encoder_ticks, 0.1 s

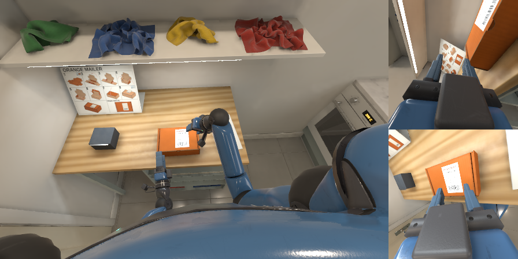R joints -7 1 120 18 -95 27, 499 -95 186, 38 36 -85, -15 -88 -44, 50. L joints -44 -23 92 -117 -49 38, 424 87 122, 100 -4 7, 7 -6 -100, 50. Torso joints 823. Base. Camera 97 -14 854, 51 -11 -85, -21 -98 0
1970,2064,3408,2255,972,2352,50,1542,1781,3089,715,1494,2476,50,823,0,0,2048

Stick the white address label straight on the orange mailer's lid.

1969,2064,3408,2254,972,2352,50,1550,1777,3097,718,1491,2474,50,823,0,0,2048
